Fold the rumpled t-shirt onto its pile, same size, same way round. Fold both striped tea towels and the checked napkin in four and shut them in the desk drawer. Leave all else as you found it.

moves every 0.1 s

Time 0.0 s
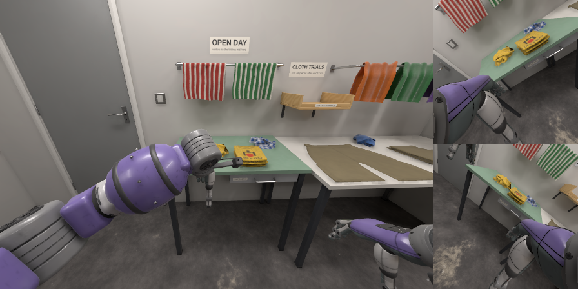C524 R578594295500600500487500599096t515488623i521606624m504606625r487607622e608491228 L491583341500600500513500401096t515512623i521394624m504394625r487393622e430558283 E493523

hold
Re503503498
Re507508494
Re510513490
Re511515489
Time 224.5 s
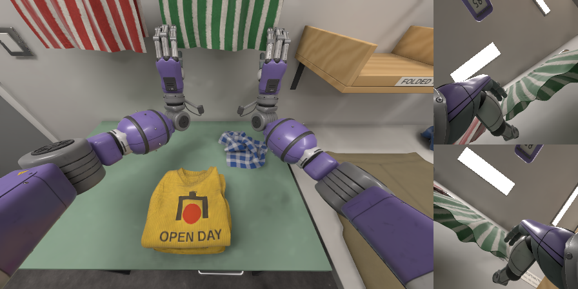C545 R536524373500441581500419441069t515505625i521588625m504589625r488589622e568571282 L469522372501442581500581558069t515495625i521411625m504411625r487411621e427558288 E500545

hold
hold
hold
Rt500505500i500494500m500495500r500495500 Lt500495499i500506500m500505500r500505500
Lt500495499
Ri500494500m500495500r500495500 Lt500495500i500506500m500505500r500505500
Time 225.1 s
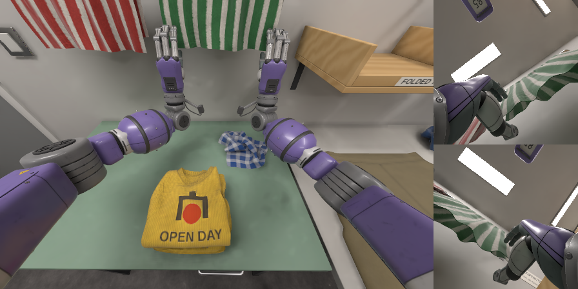C545 R536524373500441581500419441064t515507625i521585625m504586625r488587622e568570283 L469522372501441581500581559064t515493624i521414625m504414625r487413621e427558288 E500545

Rt500504500i500495500m500495500r500495500 Lt500494500i500505500m500505500r500505500
Rt500504500i500495500m500495500r500495500 Li500505500m500505500r500505500
Rt500504500i500495500m500495500r500495500 Lt500496500i500505500m500505500r500505500
Rt500504500i500495500m500495500r500495500 Lt500496500i500505500m500505500r500505500
Rt500504500i500495500m500495500r500495500 Lt500496500i500505500m500505500r500505500
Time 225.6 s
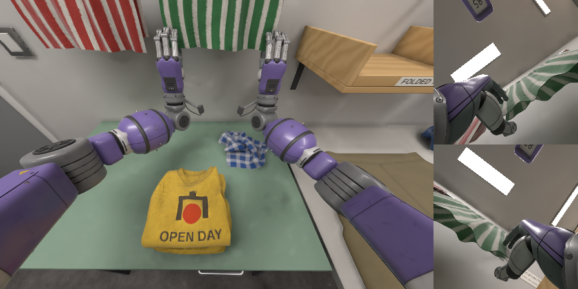C545 R536524373500441581500419441049t515513625i521577625m504578625r488578622e568570283 L469522372501441581500581559048t515485624i521423625m504422625r487421621e427558288 E500545

Rt500504500i500495500m500495500r500495500 Lt500496500i500504500m500505500r500505500
Rt500504500i500496500m500495500r500495500 Lt500496500i500504500m500504500r500505500
Rt500504500i500496500m500495500r500495500 Lt500496500i500504500m500504500r500505500
Rt500505500i500496500m500495500r500495500 Lt500496500i500504500m500504500r500505500
Rt500505500i500496500m500495500r500495500 Lt500496500i500504500m500504500r500505500
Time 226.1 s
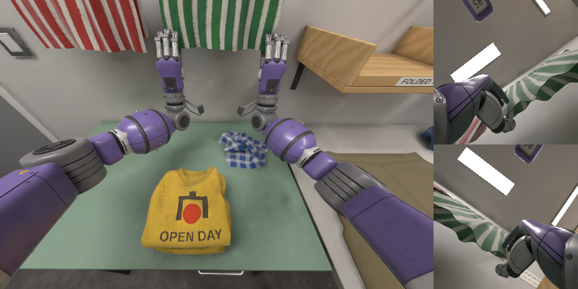C545 R536524373500441581500419441035t515519625i521570625m504570625r488570622e568570283 L469522372501441581500581559035t515479624i521430625m504429625r487429621e427558288 E500545

Rt500505500i500496500m500495500r500495500 Lt500496500i500504500m500504500r500505500
Rt500505500i500496500m500495500r500495500 Lt500496500i500504500m500504500r500505500
Rt500505500i500496500m500495500r500495500 Lt500496500i500504500m500504500r500505500
Rt500505500i500496500m500495500r500495500 Lt500496500i500504500m500504500r500505500
Rt500506500i500496500m500495500r500495500 Lt500496500i500504500m500504500r500505500
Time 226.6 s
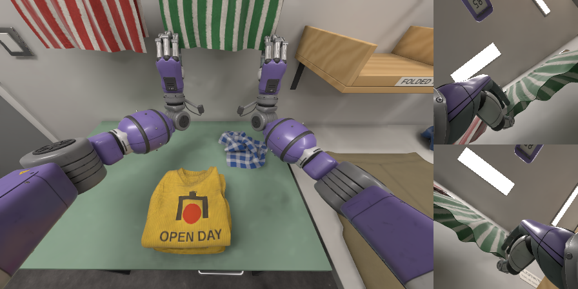C545 R536524373500441581500419441023t515526625i521564625m504563625r488564622e568570283 L469522372501441581500581559024t515474624i521435625m504434625r487436621e427558288 E500545

Rt500506500i500495500m500495500r500495500 Lt500496500i500504500m500504500r500505500
Rt500505500i500495500m500495500r500495500 Lt500496500i500504500m500504500r500505500
Rt500505500i500495500m500495500r500495500 Lt500496500i500504500m500504500r500505500
Rt500505500i500495500m500495500r500495500 Lt500496500i500504500m500504500r500505500
Rt500506500i500495500m500495500r500495500 Lt500496500i500505500m500505500r500505500
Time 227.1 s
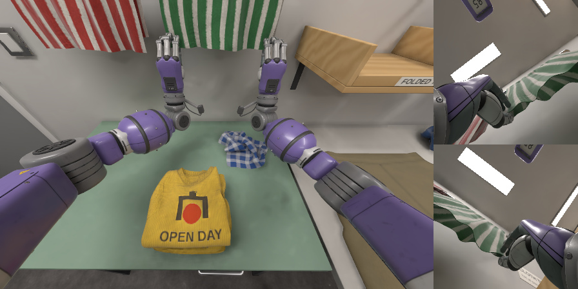C545 R536524373500441581500419441006t515535625i521557625m504555626r488555622e568570283 L469522372501441581500581559011t515468624i521442625m504441625r487444622e427558288 E500545

Rt500506500i500495500m500494500r500495500 Lt500496500i500505500m500505500r500505500
Rt500506500i500495500m500494500r500495500 Lt499496500i500505500m500505500r500505500
Rt500506499i500494499m500495499r500495500 Lt499496500i500505500m500505500r500505500
Rt500509499i500493498m500496499 Lt500496500i500505500m500505500r500504500
Rt500510497m500496498 Lt500495500i500505499m500505500
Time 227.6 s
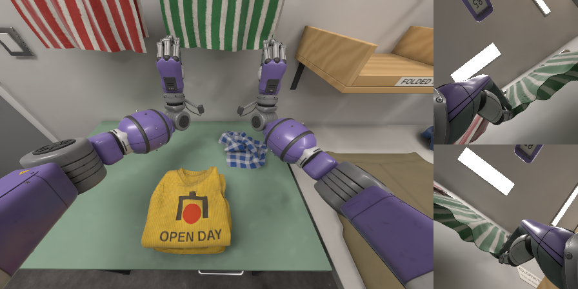C545 R536524373500441581500419441000t515538626i521552626m504550626r488548622e568570283 L469522372501441581500581559000t515463625i521448626m504448625r487452622e427558288 E500545

Rt502523491i498487495m501492496 Lt500494500i500505499m500505500
Rt504535483i497480491m501488494 Lt500493499
Rt505539479i497477489m501487493 Lt501484494i499510496m500505497
Rt505538480 Lt503470487i498517492m501509494
Lt505461480i497522489m501511493
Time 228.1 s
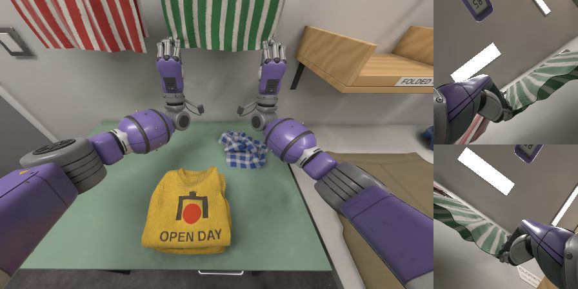C545 R536524373500441581500419441000t514540625i522550626m505549626r488547622e568570283 L469522372501441581500581559000t515462625i521452625m504452625r487453622e427558288 E500545

hold
hold
hold
hold
hold
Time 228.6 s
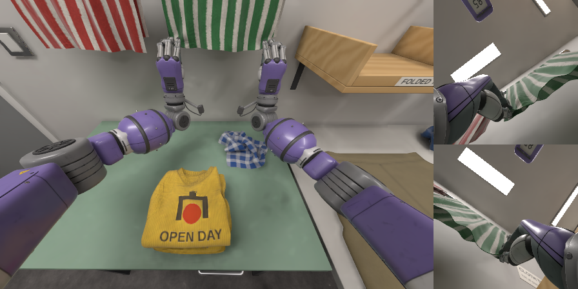C545 R536524373500441581500419441000t515540625i522550626m506549626r488547622e568570283 L469522372501441581500581559000t515459625i522451625m505453625r487453622e427558288 E500545

hold
R500498494498500500500 L500499495498500499500
R500496487495500500500 L500497488495500499500
R501493479492500500500 L499493479492500500500
R500490473490500500500 L499491473490500500500e464496484
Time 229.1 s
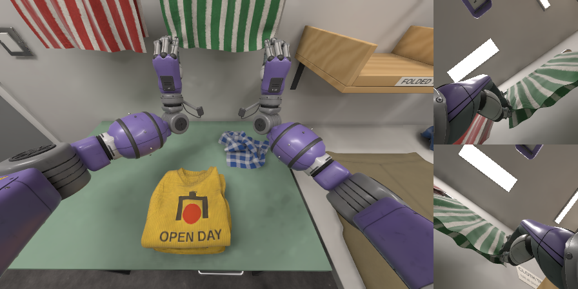C545 R536522367500449586500414449000t515540625i522550626m506549626r488547622e574574278 L469521366500449586501586551000t515459625i522451625m505453625r487453622e420558285 E500545

R500488470489500500500 L500489471489500500500
R500487470489500500500 L501488472489500501500
R500486471489499500500 L500487472488501501500
R500485472488499500500 L500486473488501500500
R500483472488498499500 L499484473488502500500
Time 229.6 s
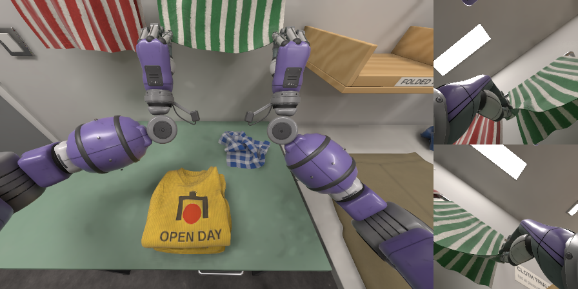C545 R536516353499469595500405469000t515541625i522550626m506549626r488547622e585581265 L469515352501469595500595531000t515458624i522451625m505453625r487453622e404556277 E500545

R501483473489498499500 L500484474488503501500
R501481474488498499500 L499482475488503501500e481484489
R501479474488497500500 L499480475488502500500
R501479475488497500500e522479501 L499479476488502500500
R501479477487498499500 L500479477488503501500
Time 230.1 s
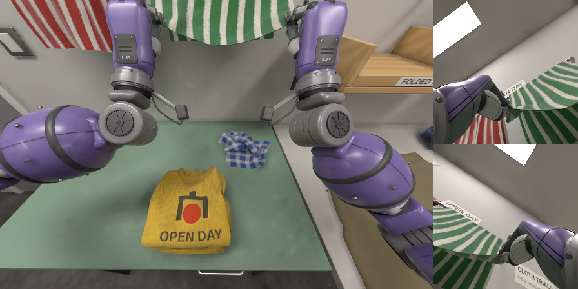C545 R536506339495490599501401490000t515541625i522550626m506549627r488547622e593578261 L469506339506491599500600509000t514456624i522451625m505452625r487453622e395548271 E500545

R500478479487498499500 L499478478488503501500
R500479480487498499500 L499478480488502500500
R500482484490498500500 L500482484490501500500
R500488489493498500500 L500488489493501501500t506468482
R500493495496499500500 L499494495
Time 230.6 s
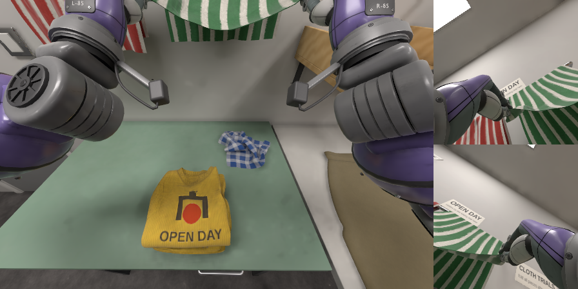C545 R536498330491508599499400508000t515541625i522550626m506549627r488547622e600564265 L469497331509508599499600492000t514456624i522451625m505452625r487453622e392539269 E500545

L499497498
Le500496500
hold
hold
hold
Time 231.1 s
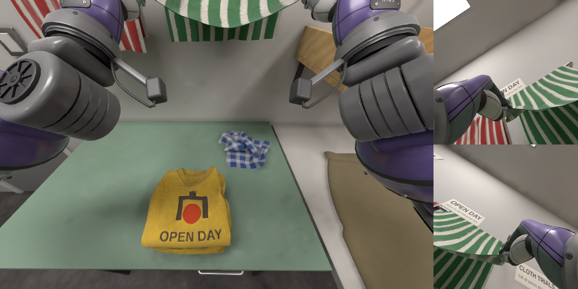C545 R536497330491508599499400508000t515541625i522550626m506549627r488547622e601563266 L468497330509508599499600492000t514456624i522451625m505452625r487453622e391538269 E500545

R501496498497499500500 L500496499497501500500
R501491496494498499500 L499492497494502500500
R501484494492497498500 L498485494491503501500
R502480493490496498500 L498481493489504502500
R502477492488496498500e509462507 L498477492489504502500
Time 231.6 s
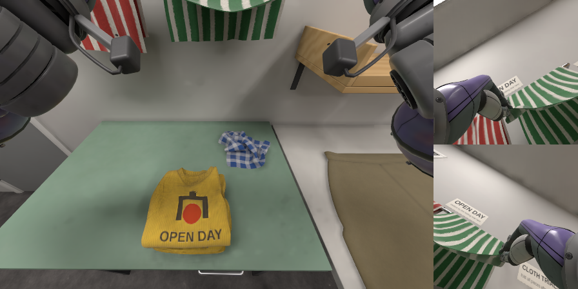C545 R537492328488519597497402519000t515541625i522550626m506549627r488547622e603553268 L468492328512520597497598480000t514456623i522451625m505451625r487453622e390531268 E500545

R502475493488496498500e505461508 L498475492489504502500
R502474494488496498500e502463508 L498474493488504502500
R502472494488496499500e498464509 L497473494488504501500
R502469494488496498500m499487492e496462509 L498470495488505501500
R502468495488495498500 L498468495488505502500
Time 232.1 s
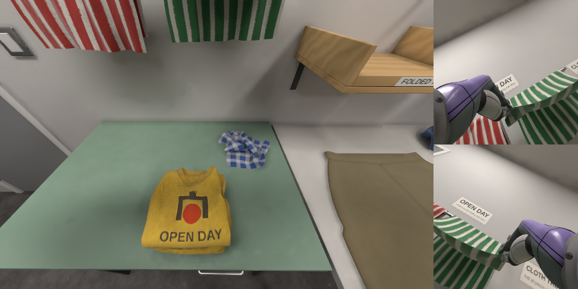C545 R538477324482543589491409542000t514542625i522550626m504549627r488547622e604533273 L467477324519543588491590458000t513455623i522451625m505451626r487453622e389517265 E500545

R502467496489495498500 L498467496489505503500e506473498
R502464496489495497500 L498463496490505503500e508472499
R501463496490495497500 L498463497490505502500
R501464497491495498500 L499464497491505502500
R502471498493496498500 L499472498493504502500
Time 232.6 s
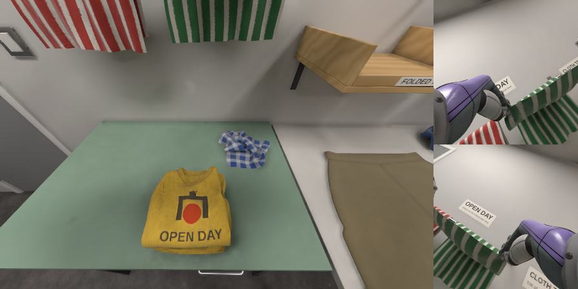C545 R538459322476559577483419556000t514542624i522550625m503549626r488547622e597514277 L466458322524559577483581444000t513455623i522451625m505451626r487453622e394503266 E500545

R501478499495497498500 L499478499495503502500
R500489499 L499489500
R500496500 L499496500499500500500
L500500500
hold
hold
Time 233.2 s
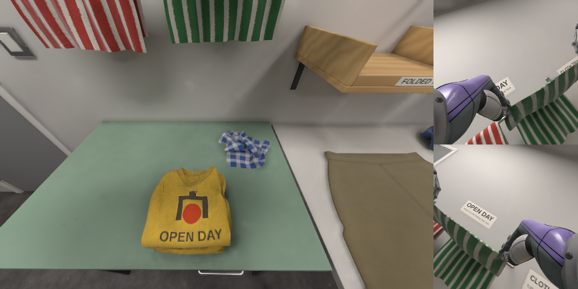C545 R538454322476562575481421559000t514542624i522550625m503549626r488547622e594508277 L466454322524562575481579441000t513455623i522451625m505450626r487453622e397499267 E500545

hold
B499500500
B493500500
B480500500
B466500500
B453500500
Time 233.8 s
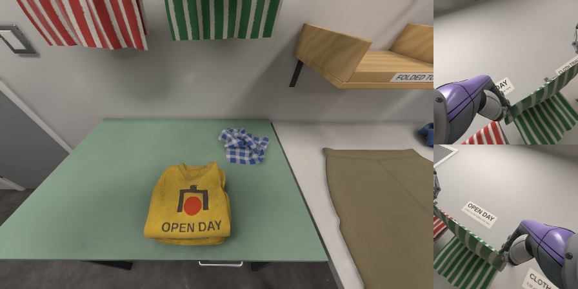C546 R538455322476562575481421559000t514542624i522550625m503549626r488547622e594508276 L466455322524562575481578441000t513455623i522451625m505450626r487453622e397499266 E500545

B443500499
B439500499
B437500499
B440500500
B446500500
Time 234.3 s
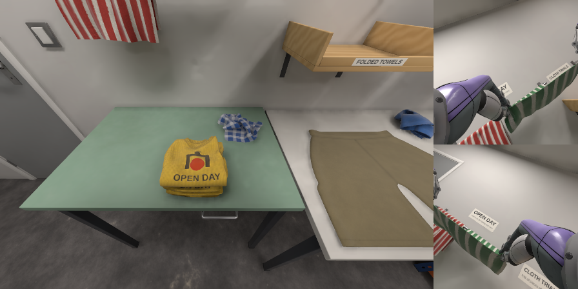C545 R538454322476562575481421558000t514542624i522550625m503549626r488547622e594508277 L466455322524562575481579441000t513455623i522451625m505450626r487453622e397499267 E500545

B456500500
B467500500
B482500500
hold
hold
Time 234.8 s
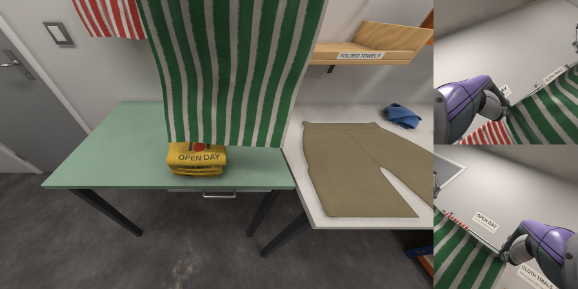C545 R538454322476561575481421558000t514542624i522550625m503549626r488547622e595508278 L466454322524561575481579442000t513455623i522451625m505450626r487453622e397499268 E500545

hold
hold
hold
hold
hold
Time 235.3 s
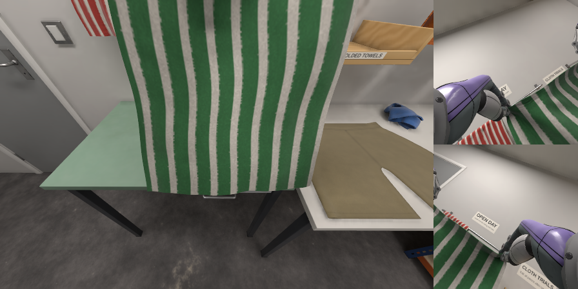C545 R538454322476562575481421558000t514542624i522550625m503549626r488547622e594508277 L466455322524562575481579441000t513455623i522451625m505450626r487453622e397499267 E500545

hold
hold
hold
hold
hold
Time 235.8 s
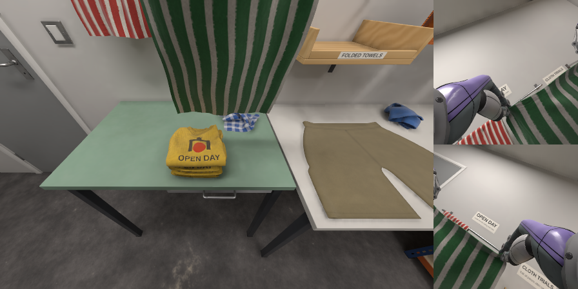C545 R538455322476562575481421558000t514542624i522550625m503549626r488547622e594508277 L466455322524562575481579441000t513455623i522451625m505450626r487453622e397499267 E500545

hold
hold
hold
hold
hold
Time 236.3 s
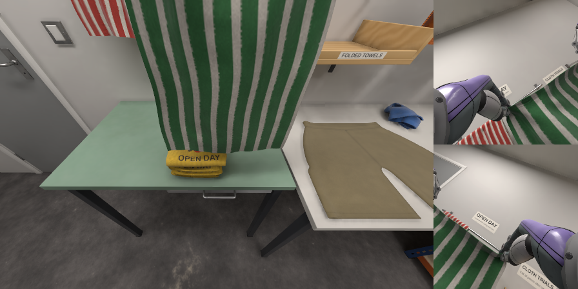C545 R538455322476562575481421558000t514542624i522550625m503549626r488547622e594508277 L466455322524562575481579441000t513455623i522451625m505450626r487453622e397499267 E500545

hold
hold
hold
hold
hold
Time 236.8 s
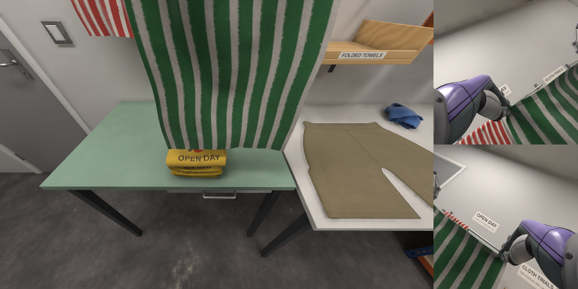C545 R538455322476562575481421558000t514542624i522550625m503549626r488547622e594508277 L466455322524562575481579441000t513455623i522451625m505450626r487453622e397499267 E500545

hold
hold
hold
hold
hold
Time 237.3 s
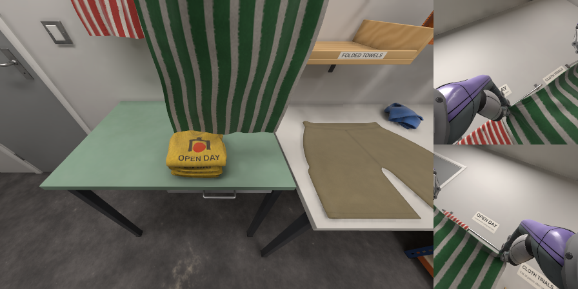C545 R538455322476562575481421558000t514542624i522550625m503549626r488547622e594508277 L466455322524562575481579441000t513455623i522451625m505450626r487453622e397499267 E500545

hold
hold
hold
hold
B501501500
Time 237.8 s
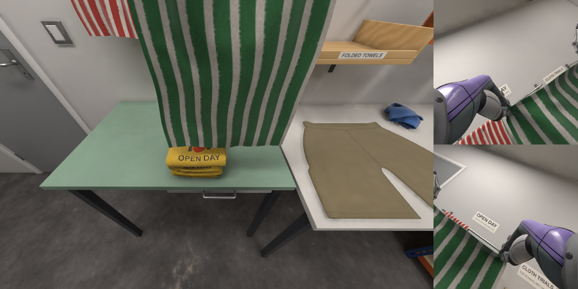C545 R538455322476562575481421558000t514542624i522550625m503549626r488547622e594508277 L466455322524562575481579441000t513455623i522451625m505450626r487453622e397499267 E500545

B501504500
B502508500
B503512500
B504515500
B504518500
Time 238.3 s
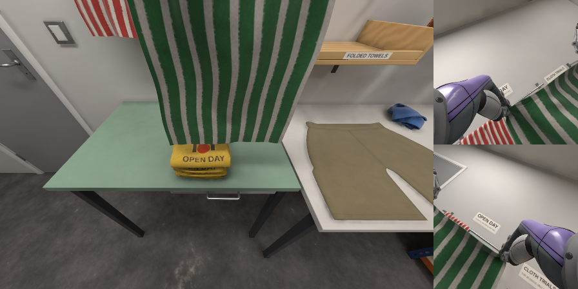C545 R538455322476562575481421558000t514542624i522550625m503549626r488547622e595508277 L466455322524562575481579441000t513455623i522451625m505450626r487453622e397499267 E500545

B505521500
B506523500
B507526500
B508529500
B508531500
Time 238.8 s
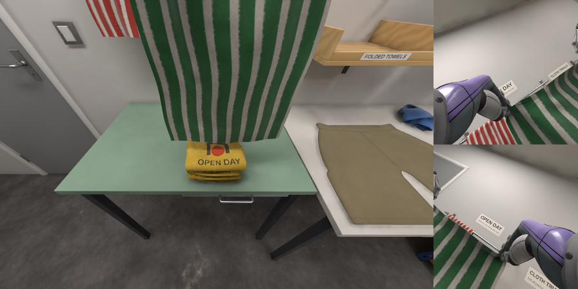C545 R538455322476562575481421558000t514542624i522550625m503549626r488547622e594508277 L466455322524562575481579441000t513455623i522451625m505450626r487453622e397499267 E500545

B508533500
B509535499
B509536499
B510538500
B510538500
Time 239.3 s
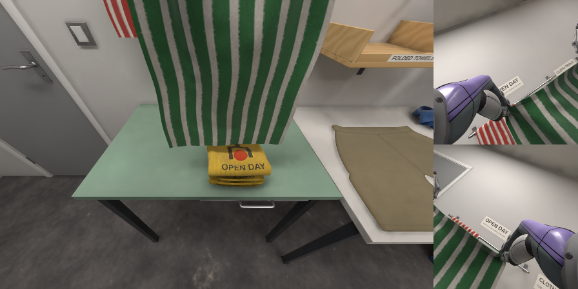C545 R538455322476562575481421558000t514542624i522550625m503549626r488547622e592508278 L466455322524562575481579441000t513455623i522451625m505450626r487453622e395499267 E500545

B510540500
B510541500
B510541500
B510540500
B510539500
